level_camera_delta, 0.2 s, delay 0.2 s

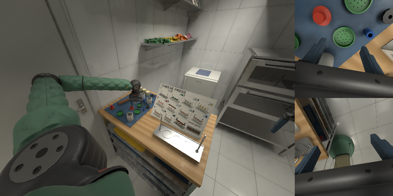R 568 340 219, 0 100 0, 74 0 -67, 110. L -96 560 683, 0 100 0, 99 0 -13, 74. Base. Head 42 34. Camera 1540, 0 57 82, 100 0 0

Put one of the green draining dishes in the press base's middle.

R500500499500500500500 L500504499501500500500 B500500500
